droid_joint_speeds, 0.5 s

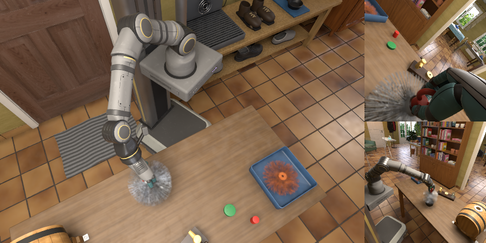R joints 99 45 38 80 8 42 -63, 300 -477 186, 0 0 -100, 96 -28 0, 15, tips 13 24 104, 17 51 105, 4 52 105. Torso joints 528. Base. Camera 517 -578 956, -30 38 -87, 79 61 0

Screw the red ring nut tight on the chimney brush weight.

[-0.27, -0.34, -0.37, 0.38, 0.04, -0.53, 0.80, 0.99, 0.000, 0.000, 0.000, 0.000, 0.000, 0.000, 0.000, 0.000, 0.000, 0.000, 0.000, 0.000, 0.000]
